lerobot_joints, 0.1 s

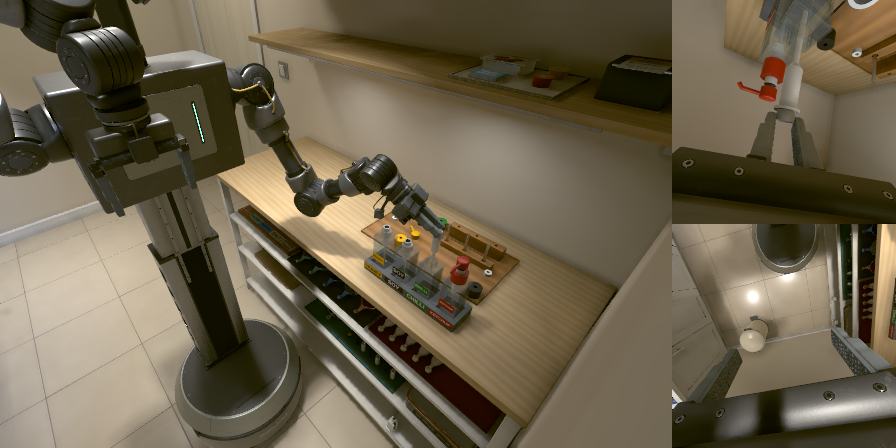R joints 153 13 -121 124 -43 43 -158, 373 -104 510, 0 0 -100, 0 100 0, 110. L joints 14 14 18 116 -26 -76 32, 593 447 264, 77 28 -57, -34 94 0, 20. Torso joints 928. Base. Camera 947 -195 819, -60 51 -61, 66 75 -2
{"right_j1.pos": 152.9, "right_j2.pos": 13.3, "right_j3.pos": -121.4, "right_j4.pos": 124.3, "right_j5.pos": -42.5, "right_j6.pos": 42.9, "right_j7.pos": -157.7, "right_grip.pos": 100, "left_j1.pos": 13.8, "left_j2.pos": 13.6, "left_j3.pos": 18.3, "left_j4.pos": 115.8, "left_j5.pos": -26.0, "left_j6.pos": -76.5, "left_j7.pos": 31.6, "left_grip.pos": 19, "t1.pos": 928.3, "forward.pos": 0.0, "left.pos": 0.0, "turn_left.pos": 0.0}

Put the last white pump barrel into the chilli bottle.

{"right_j1.pos": 152.9, "right_j2.pos": 13.3, "right_j3.pos": -121.5, "right_j4.pos": 124.2, "right_j5.pos": -42.5, "right_j6.pos": 42.9, "right_j7.pos": -157.7, "right_grip.pos": 100, "left_j1.pos": 11.5, "left_j2.pos": 17.0, "left_j3.pos": 14.0, "left_j4.pos": 114.5, "left_j5.pos": -21.3, "left_j6.pos": -73.5, "left_j7.pos": 32.9, "left_grip.pos": 13, "t1.pos": 928.3, "forward.pos": 0.1, "left.pos": 0.0, "turn_left.pos": 0.0}
